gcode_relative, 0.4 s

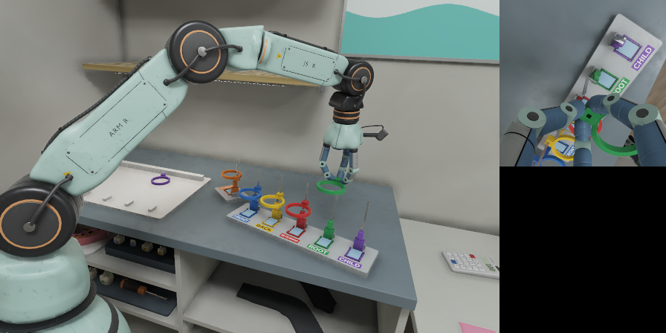R 408 -468 191, 10 -3 -99, -95 29 -11, 8, tips 0 -6 145, 13 8 146, -13 7 146. Base. Camera -365 -470 487, 89 28 -35, 31 -95 4

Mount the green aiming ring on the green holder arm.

G91 G1 X8.8 Y-2.7 Z-15.2 A0.8 B0.8 C0.5 S0.0
